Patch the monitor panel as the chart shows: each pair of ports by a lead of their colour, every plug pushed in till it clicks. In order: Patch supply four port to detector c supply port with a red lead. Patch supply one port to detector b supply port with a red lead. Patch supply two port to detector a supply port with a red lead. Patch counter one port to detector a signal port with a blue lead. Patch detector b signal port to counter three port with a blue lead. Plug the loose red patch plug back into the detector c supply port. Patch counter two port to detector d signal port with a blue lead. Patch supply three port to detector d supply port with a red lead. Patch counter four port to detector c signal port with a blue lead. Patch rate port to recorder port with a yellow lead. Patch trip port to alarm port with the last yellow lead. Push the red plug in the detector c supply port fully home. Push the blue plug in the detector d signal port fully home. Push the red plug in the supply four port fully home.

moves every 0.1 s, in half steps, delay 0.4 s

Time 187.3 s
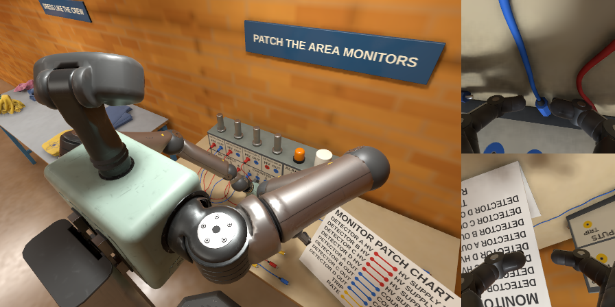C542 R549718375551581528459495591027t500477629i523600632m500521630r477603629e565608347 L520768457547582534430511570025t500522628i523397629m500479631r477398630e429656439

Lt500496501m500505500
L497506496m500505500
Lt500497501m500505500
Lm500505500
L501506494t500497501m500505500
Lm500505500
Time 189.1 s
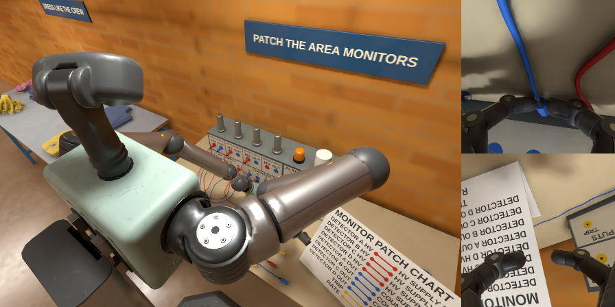C542 R549718375551581528459495591027t500477629i523600632m500521630r477603629e565608347 L519768457547582534430510570010t500518628i523400632m500491631r477405636e429656439

L499490492t500479487i500508506r500503502
L500478486m500528477r500501500
L500468476t500479486i500507504
L503462461t500481488i500506504m500526481r500497498
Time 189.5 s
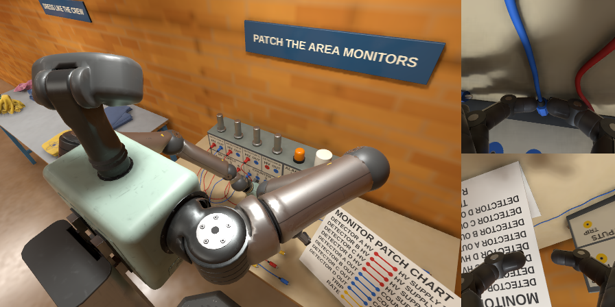C542 R549718375551581528459495591027t500477629i523600632m500521630r477603629e565608347 L519768457547582534430511570009t500518629i523402633m500492630r477409639e429656439

L502458455t500484491i500507504m500522486r500498499
L502446455502502500500t500488494i500507504m500517490
L495434462i500504502r500497498e492470522
L487422470504502497500t500486492i500502501m500520487r500497498e483462529
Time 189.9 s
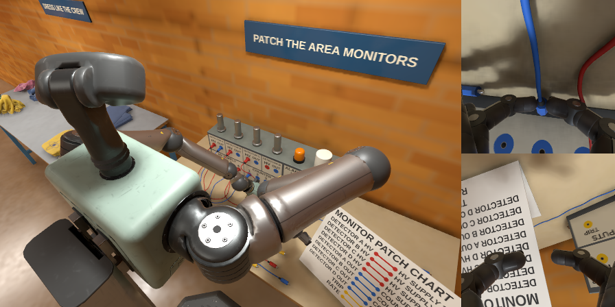C542 R549718375551582528459495591027t500477629i523600632m500521630r477603629e565608347 L520764454547582534430511571008t500518630i523410639m500491631r477416643e428654441

L480410479506504497500t500484490i500502501m500522484
L477408484506506499500t500483488m500525481r500497498
L475404484504504497500t500481487m500527478
L475406484504504497500t500480485m500529475e472462525
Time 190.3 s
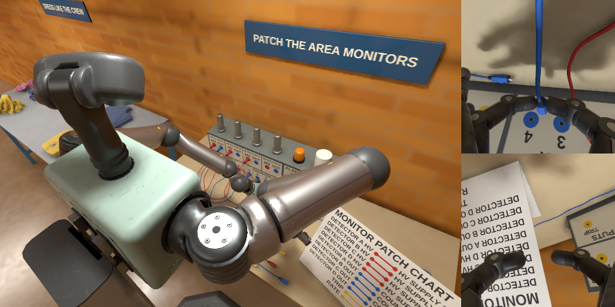C542 R549718375551582528459495591027t500477629i523600632m500521630r477603629e565608347 L520753445547581534431510571008t500517631i523418644m500491632r477414642e426649445

L477406486506504497500t500479485m500530474e477460522
L478404488506504499500e481462520
L478404492504504497500e480464516
L479402496504502497500e484464515
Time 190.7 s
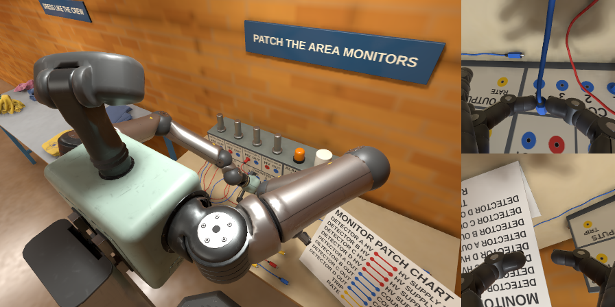C542 R549718375551582528459495591027t500477629i523600632m500521630r477603629e565608347 L516733441550579535433509574008t500517631i523419644m500491632r477415642e418641452

L480402499506500497500e492462512
L482402501506500497500e498456511
L482404503505500495500e496452511
L483402507505498495500
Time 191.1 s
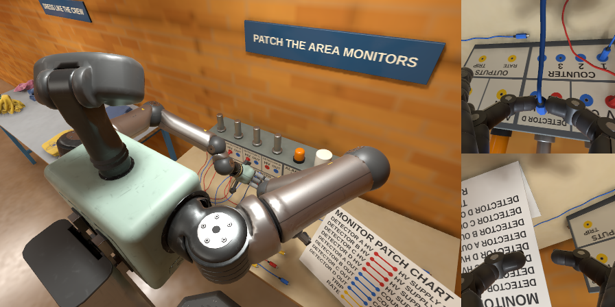C542 R549718375551582528459495591027t500477629i523600632m500521630r477603629e565608347 L511712438553576536436508577008t500517631i523419644m500491632r477415642e413632457

L485402509503498495500e499432508
L485404509503498495500e501396506
L483404509506498497500e498374498
L483400509505500495500t500480486m500528477e487382494
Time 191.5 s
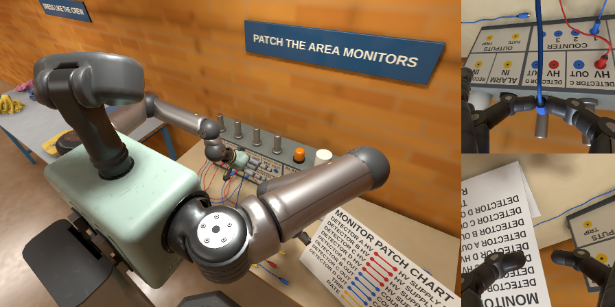C542 R549718375551582528459495591027t500477629i523600632m500521630r477603629e565608347 L507691439556573539437507577008t500517631i523419644m500491632r477415642e410623460

L485404507503500495500t500479484m500530474e476394488
L485404509503498495500t500480485m500529476e473406484
L485406509503498495500t500483488i500502501m500525481r500498499e468412479
L487408506503500495500t500486491i500503501m500520486r500499500e466424478
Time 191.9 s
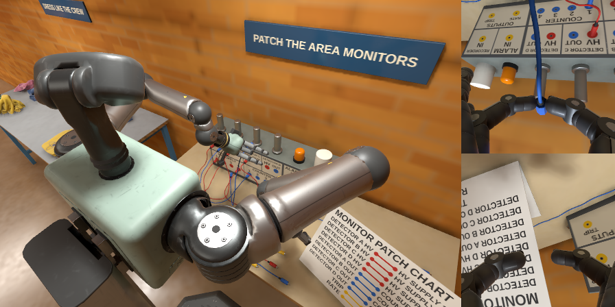C542 R549718376551582528459495591027t500477629i523600632m500521630r477603629e565608347 L504670441559569542437507577008t500517631i523419644m500491632r477414642e410602461

L488420502504500497500t500488493i500502501m500517489r500499499
L492426501i500501500r500499499e477458484
L496434501502500498500e477450476
L498438500502500498500e478454477
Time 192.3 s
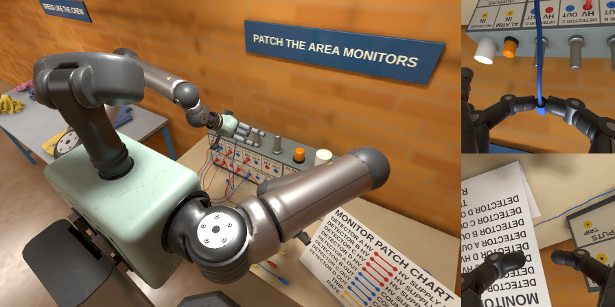C542 R549718375551582528459495591027t500477629i523600632m500521630r477603629e565608347 L501649444561566544437508577008t500517631i523420645m500491632r477414642e404580457

L498444498e483470485
L498444498502500498500e486480488
L498446498e488482488
L498444498e487480486
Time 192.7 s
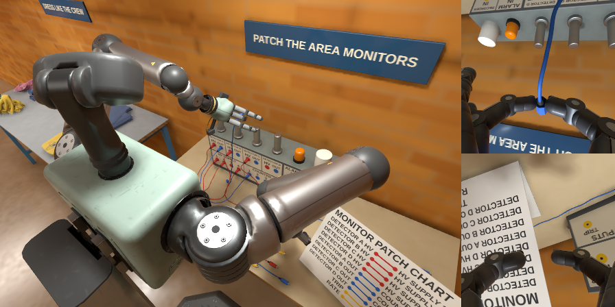C542 R549718375551582528459495591027t500477629i523600632m500521630r477603629e565608347 L500633444563564545437507577008t500517631i523422645m500491632r477417644e397568453

L497446496502498498500e487472482
L497450496i500501500r500494496e484466476
L497458496t500488492m500518487e486474480
L498474498t500486491m500521485e492488491
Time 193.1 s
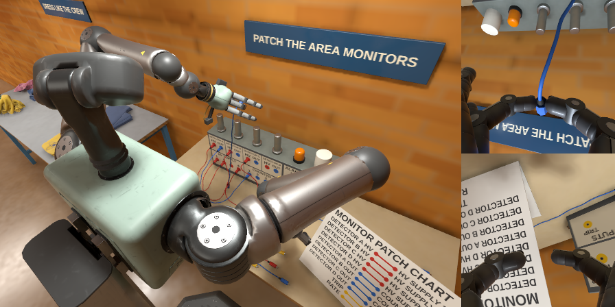C542 R549718375551582528459495591027t500477629i523600632m500521630r477603629e565608347 L500622445563562546437507577008t500517631i523422645m500491632r477417644e394562449

Lt500484489i500499500m500524482
Lt500482488m500526479
Lt500481486m500528476
L497498496t500479485m500530474
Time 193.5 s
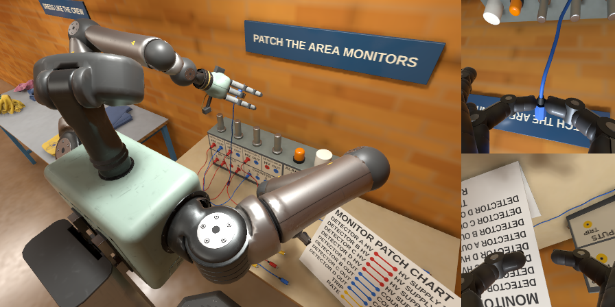C542 R549718375551582528459495591027t500477629i523600632m500521630r477603629e565608347 L500611445564562547437507577008t500516631i523423645m500491632r477416643e390555445

hold
L499496494
L499498492
hold
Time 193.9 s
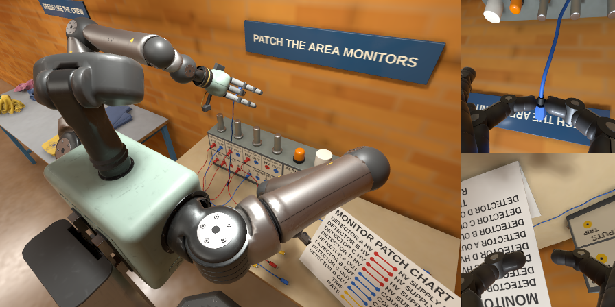C542 R549718376551582528459495591027t500477629i523600632m500521630r477603629e565608347 L500610445564562547437507577008t500516631i523422645m500491632r477416643e390555444

hold
hold
hold
hold
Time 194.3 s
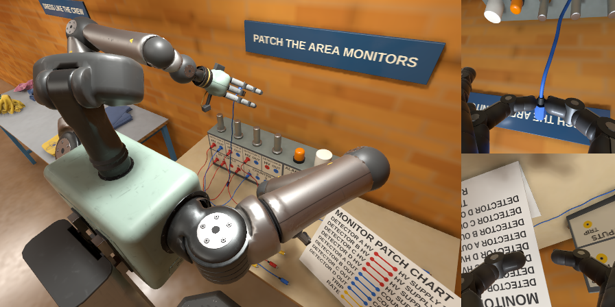C542 R549718375551581528459495591027t500477629i523600632m500521630r477603629e565608347 L500610444564561547437507577008t500516631i523422645m500491632r477416643e390554444

hold
L487502508502498500500
L475506521502494498500
L463510533502490498500
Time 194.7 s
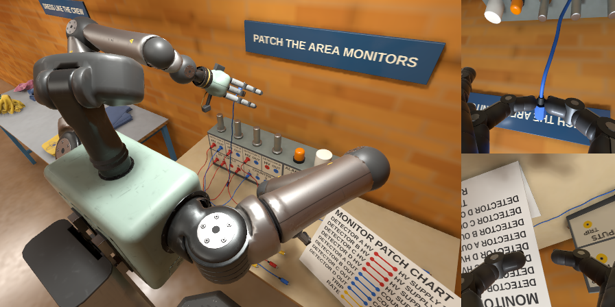C542 R549718375551582528459495591027t500477629i523600632m500521630r477603629e565608347 L500610444564561547437507577008t500516631i523422645m500491632r477416643e390554444

L458514538502488498500
L456516540504486497500
L456514540504486497500e469504499
L458512538504488497500t500482487i500502500m500527478r500496498e464496490
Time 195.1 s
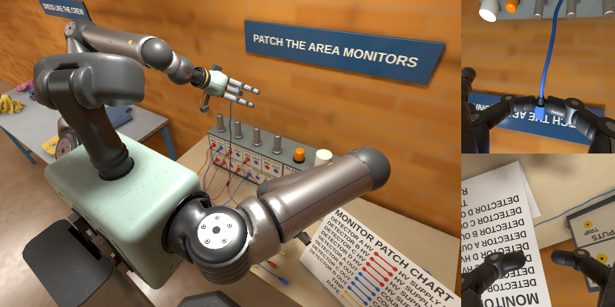C542 R549718375551582528459495591027t500477629i523600632m500521630r477603629e565608347 L497611447563560549434507575008t500516631i523422645m500491632r477416643e388556445

L459508534504488497500t500486490i500504501m500522484r500498499e465504498
L459504534502490498500t500489493m500517489e466516504
L459500534502492498500i500501500r500499499e462520505
L461498533504494497500i500499500
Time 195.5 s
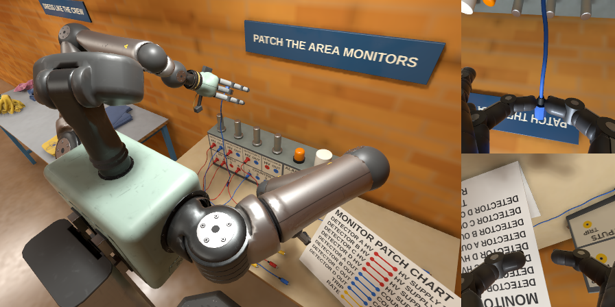C542 R549718376551582528459495591027t500477629i523600632m500521630r477603629e565608347 L487615457559558556427507568008t500516631i523422645m500491632r477416643e381558446

L461496531504494499500
L462494529502494500500
L464492527502494498500i500499500r500495497
L464492529502494498500
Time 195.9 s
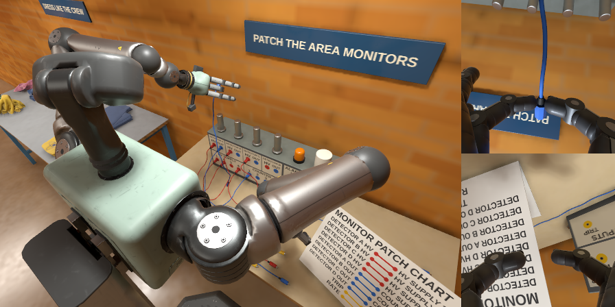C542 R549718375551582528459495591027t500477629i523600632m500521630r477603629e565608347 L479616465556556561423508564008t500516631i523425646m500491632r477414642e373561446

L464494529504494499500
L468494526
L473496519502498500500
L483496509
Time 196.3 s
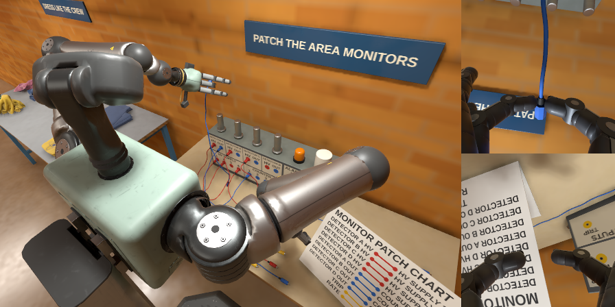C542 R549718375551582528459495591027t500477629i523600632m500521630r477603629e565608347 L471615472554554564421508560008t500516631i523423646m500491632r477415643e364566446

L496498499500498498500
L501498496e502494498
hold
hold
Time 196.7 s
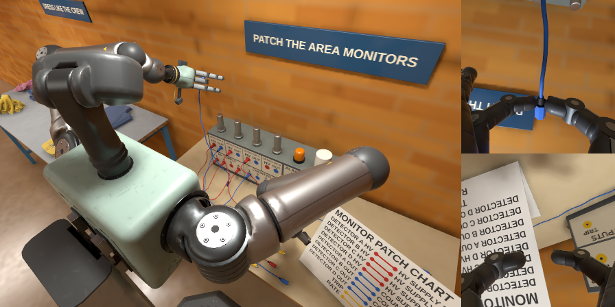C542 R549718376551582528459495591027t500477629i523600632m500521630r477603629e565608347 L465614478553553566419507558008t500516631i523423646m500491632r477412641e356572446

hold
hold
L500498498
hold
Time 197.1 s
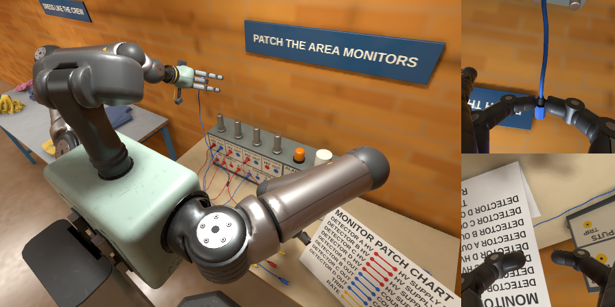C542 R549718375551582528459495591027t500477629i523600632m500521630r477603629e565608347 L465614478553553567419508558008t500516631i523423646m500491632r477412641e355571445

L502498498
hold
hold
hold
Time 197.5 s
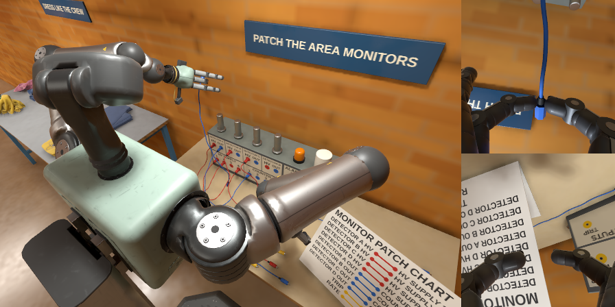C542 R549718376551581528459495591027t500477629i523600632m500521630r477603629e565608347 L465614478553553567419508558008t500516631i523423646m500491632r477412641e355571445

L501496482500496502500
L506496464498492502500
L510494454498490500500e553440487
L512494451498488500500e556426474
L510494452498488502500m500518487e561420465
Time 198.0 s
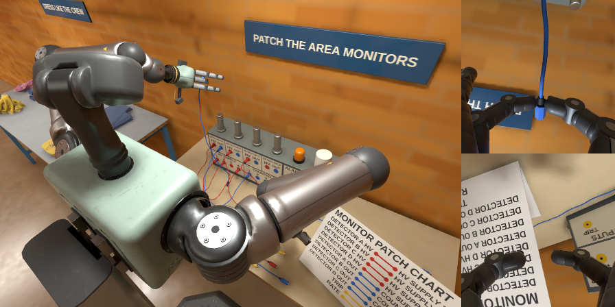C542 R549718376551581528459495591027t500477629i523600632m500521630r477603629e565608347 L465614478553553567419508558008t500516631i523423646m500491632r477412641e356571445

L508494452498486502500e563420456
L506494452498486500500e562424451
L506496452498488500500i500499499m500519486e560434447
L508496452498488502500m500518487e560442449
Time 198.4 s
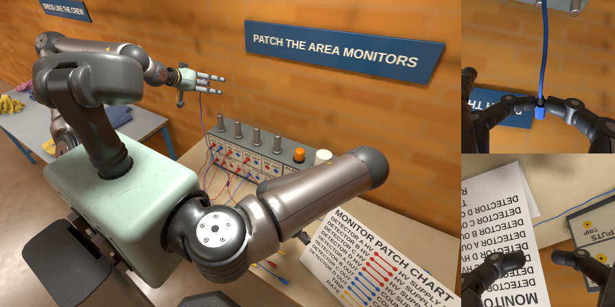C542 R549718376551581528459495591027t500477629i523600632m500521630r477603629e565608347 L466613470548554569415508552008t500516631i523423646m500491633r477412641e365559442

L508494454496488503500e554450446
L508492454496488501500e546452437
L506490454496490501500e541462442
L504490453498492502500
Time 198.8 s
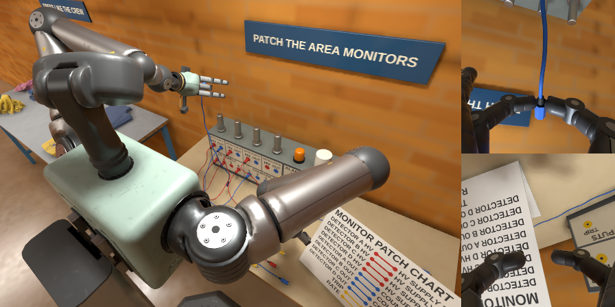C542 R549718375551581528459495591027t500477629i523600632m500521630r477603629e565608347 L468613460540555573410508543008t500516631i523423646m500491632r477412641e378543431

L504488455498492500500
L505486457496492501500
L505486457496492501500
L503486459496494501500
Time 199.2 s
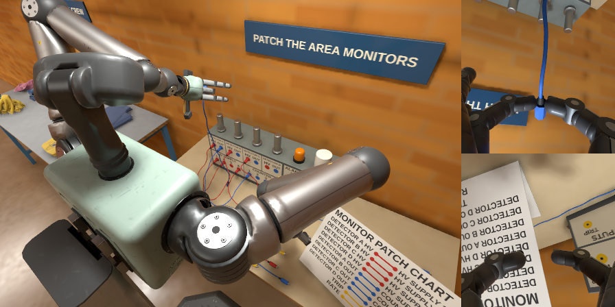C542 R549718375551582528459495591027t500477629i523600632m500521630r477603629e565608347 L470612451533557575407507535008t500516631i523422645m500491632r477412641e388532418

L502488465498494500500
L501492480
hold
L496498499498500500500
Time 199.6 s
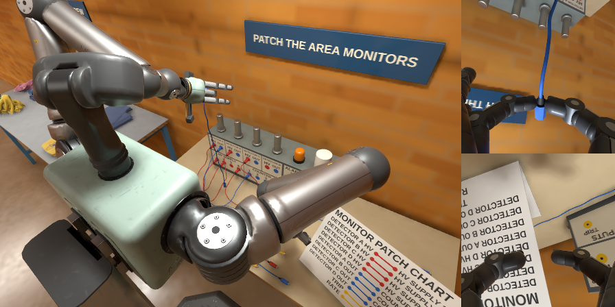C542 R549718375551582528459495591027t500477629i523600632m500521630r477603629e565608347 L471609441528559576405507529008t500516631i523422645m500491632r477412641e394528410

L496500501
hold
hold
hold
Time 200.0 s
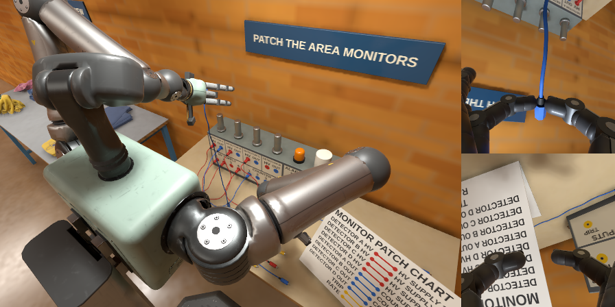C542 R549718375551582528459495591027t500477629i523600632m500521630r477603629e565608347 L472608437526560576404507527008t500516631i523422645m500491632r477412641e396526406

hold
hold
hold
hold
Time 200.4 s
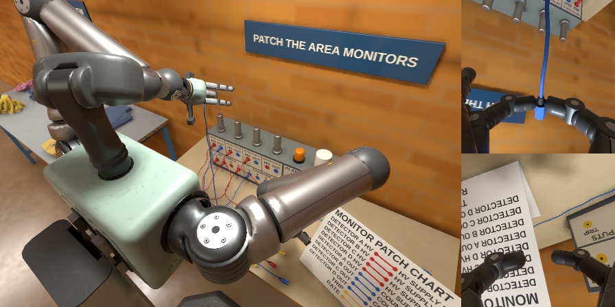C542 R549718375551582528459495591027t500477629i523600632m500521630r477603629e565608347 L472608437525560576404507527008t500516631i523422645m500491632r477412641e396527407

hold
hold
hold
hold
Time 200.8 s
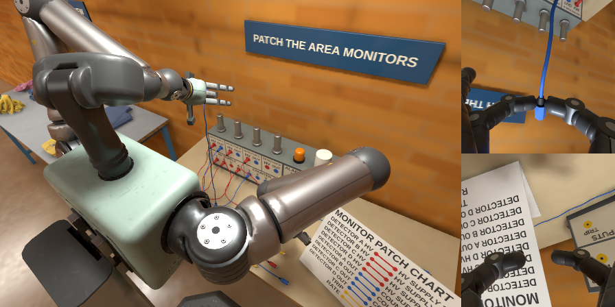C542 R549718375551582528459495591027t500477629i523600632m500521630r477603629e565608347 L472608437526560576404507527008t500516631i523422645m500491632r477412641e396527407

hold
hold
hold
hold
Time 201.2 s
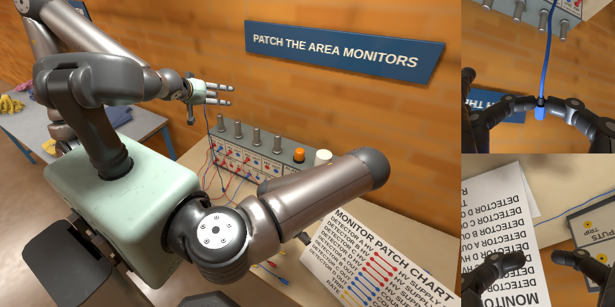C542 R549718375551582528459495591027t500477629i523600632m500521630r477603629e565608347 L472608437526560576404507527008t500516631i523422645m500491632r477412641e396527407

hold
hold
hold
hold
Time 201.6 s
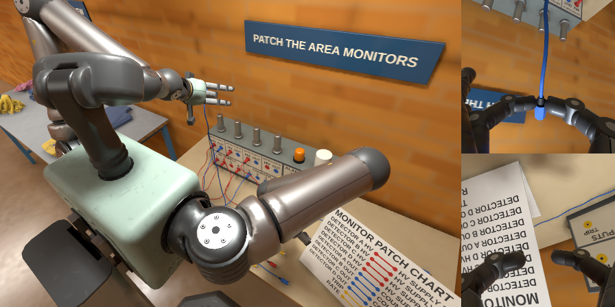C542 R549718375551582528459495591027t500477629i523600632m500521630r477603629e565608347 L472608437526560576404507527008t500516631i523422645m500491632r477412641e396527407

hold
hold
hold
hold
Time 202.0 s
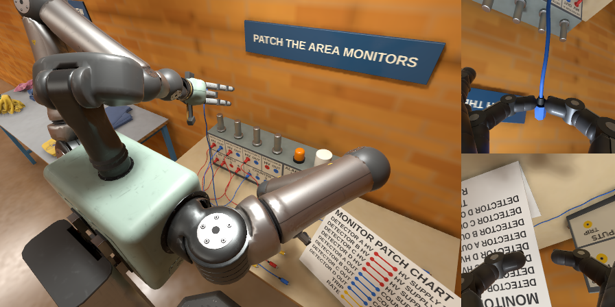C542 R549718375551582528459495591027t500477629i523600632m500521630r477603629e565608347 L472608437526560576404507527008t500516631i523422645m500491632r477412641e396527407

hold
hold
hold
hold
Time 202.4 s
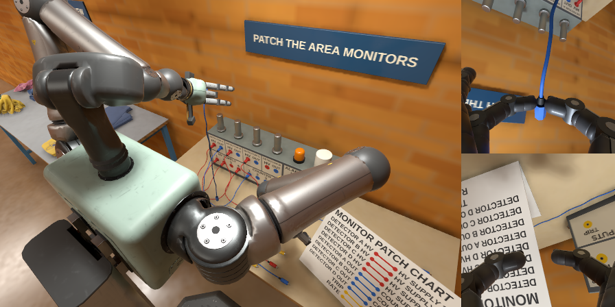C542 R549718375551582528459495591027t500477629i523600632m500521630r477603629e565608347 L472608437526560576404507527008t500516631i523422645m500491632r477412641e396527407

hold
L515498493500508500500
L534500488500516500500
L548502484500522500500e514504510
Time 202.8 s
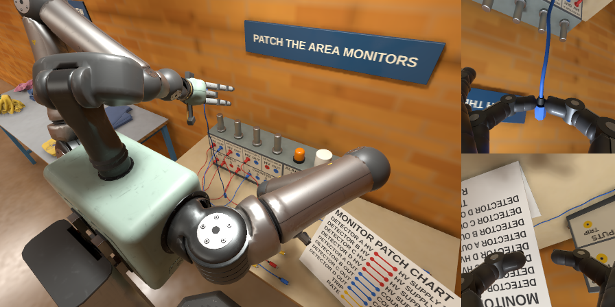C542 R549718375551582528459495591027t500477629i523600632m500521630r477603629e565608347 L472608437526560576404507527008t500516631i523422645m500491632r477412641e396527407

L556504482500526500500
L558502482500526500500m500520485
L560502481500528500500t500490494m500518487
L559502479500528500500
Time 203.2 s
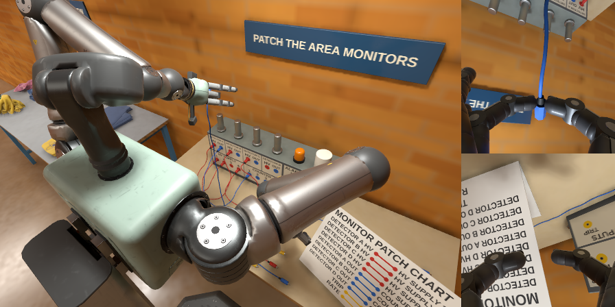C542 R549718375551581528459495591027t500477629i523600632m500521630r477603629e565608347 L476608436530560574406507532008t500516631i523422645m500491632r477412641e397527408

L560502481500528498500t500489493m500520485e516514524
L560502481500528498500t500490494m500518487e516514524
L557502480500528500500t500489493m500520485e517516527
L557502480500528500500t500487492m500522483e517518529
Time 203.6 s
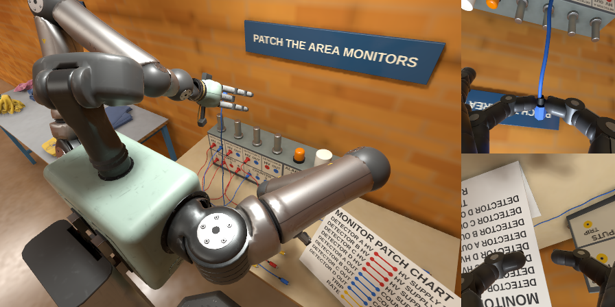C542 R549718375551582528459495591027t500477629i523600632m500521630r477603629e565608347 L489609432543561567414507550008t500516631i523422645m500491632r477412641e401529411

L560502481500528500500t500490494i500501501m500518487e518522531
L560502483498526500500t500489493m500520485e520522531
L560502481498528500500e520524531
L559502479500528498500e520524531
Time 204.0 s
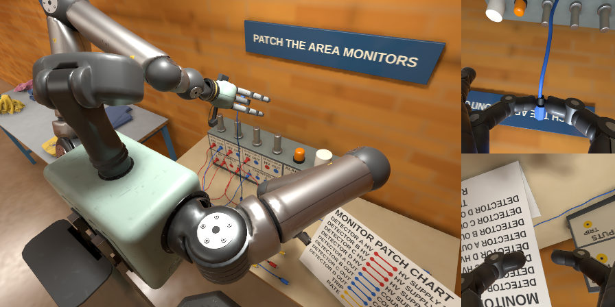C542 R549718375551582528459495591027t500477629i523600632m500521630r477603629e565608347 L503610428556561556426507566008t500516631i523422645m500491632r477412641e404531416

L556506482500526498500e521526529
L539516489500520500500t500487492i500500499m500522483
L522526496498512502500t500485490m500524480
L501532504t500485491m500524481
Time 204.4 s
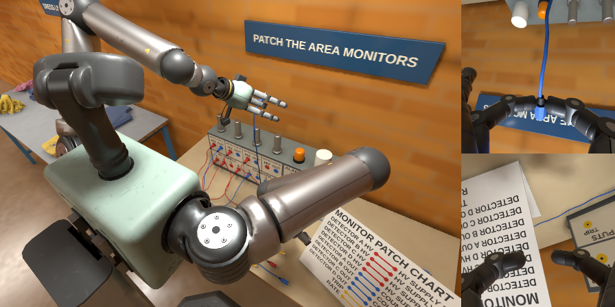C542 R549718375551582528459495591027t500477629i523600632m500521630r477603629e565608347 L517610424566562544440507580008t500516631i523423646m500491632r477412641e409535421

L485536509498496500500t500489494i500501501m500519486r500501500
L476536512498492500500t500490494i500501501m500518487
L474538513498492502500i500500501
L470538515498492502500i500499500r500497498e507506507
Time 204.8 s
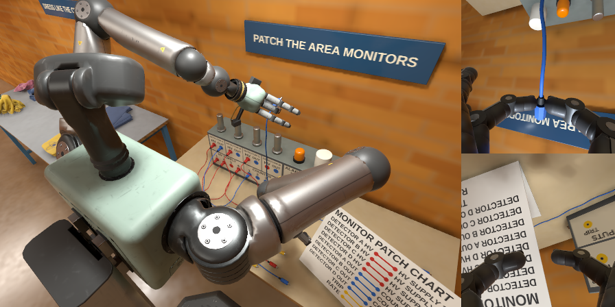C542 R549718375551582528459495591027t500477629i523600632m500521630r477603629e565608347 L527614421571562533452507588008t500516631i523423645m500491632r477412641e413540426

L465538520498488502500e503504506
L453536524499486504500e495506509
L440536529499484504500e488506512
L436534529497482505500e484506513
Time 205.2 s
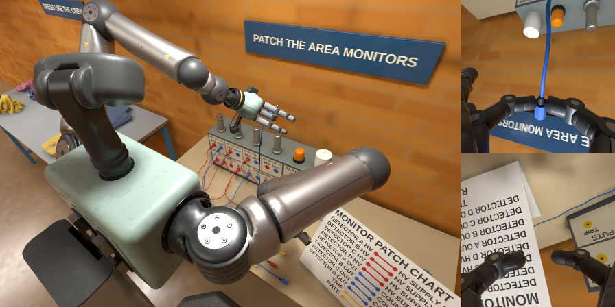C542 R549718375551582528459495591027t500477629i523600632m500521630r477603629e565608347 L524623424569563535449508586008t500516631i523424646m500491632r477417644e415543429

L434534532497482505500e484506513
L434536532497482505500e484508513
L434538530497482505500e486508515
L434542528497482505500e491510516
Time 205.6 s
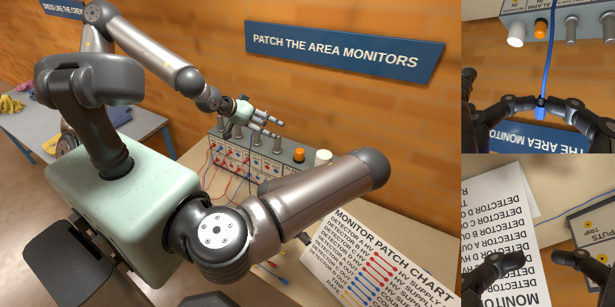C542 R549718375551582528459495591027t500477629i523600632m500521630r477603629e565608347 L514631429563565541441507580008t500516631i523423646m500491632r477416643e413543430

L434544528497480505500e495510515
L431546526497480505500e496514515
L430550527495478505500e499518518
L431552524494478503500e503520520
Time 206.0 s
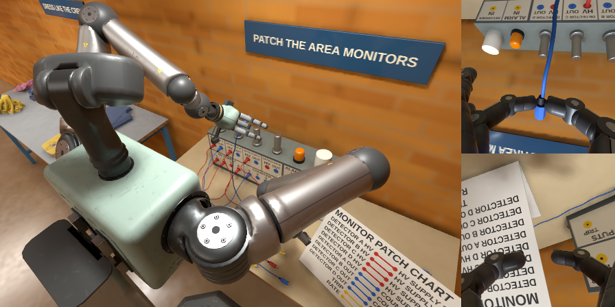C542 R549718375551582528459495591027t500477629i523600632m500521630r477603629e565608347 L500639436555569547430507571008t500516631i523423646m500491632r477415643e410544433

L429558523494478503500e508526523
L428560521494478503500e505548540
L427562521495476505500e504554544
L428564521494476503500e506548533
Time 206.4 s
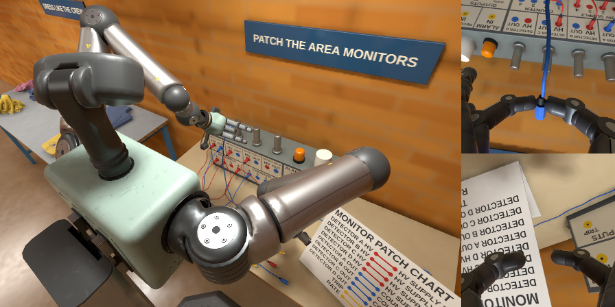C542 R549718375551582528459495591027t500477629i523600632m500521630r477603629e565608347 L486650443546572552420507560008t500516631i523423646m500491632r477415643e408547436

L428564521494478503500e505542528
L430566518494478503500
L434568516494480503500
L437572513492480503500e485570541
